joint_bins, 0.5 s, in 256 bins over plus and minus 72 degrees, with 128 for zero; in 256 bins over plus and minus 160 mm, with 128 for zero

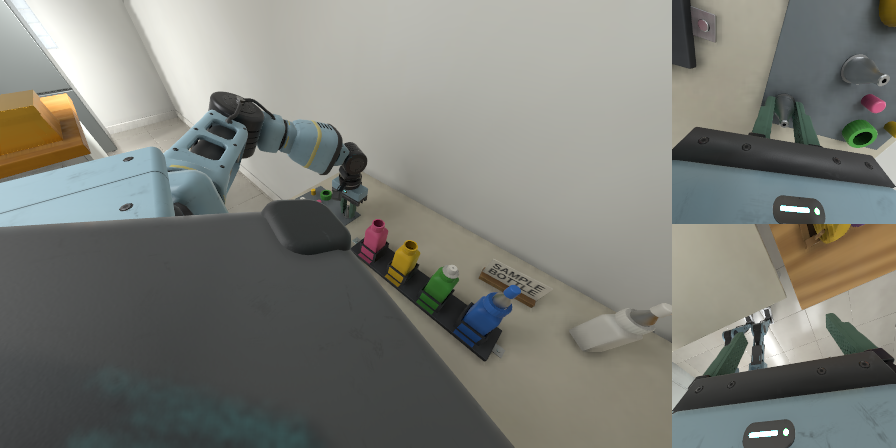R joints 122 80 -86 129 -80 100 -130, 352 -363 251, 0 -1 -100, 0 -100 1, 110. L joints 113 69 -120 82 94 -63 28, 466 532 21, -1 1 -100, -27 96 1, 26. Torso joints 446. Base. Head 58 47. Camera 133 68 560, 36 59 -73, 85 -52 0

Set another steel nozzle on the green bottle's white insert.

128 128 128 128 128 128 128 255 137 131 133 141 124 115 143 36 128 128 128 128 128 128
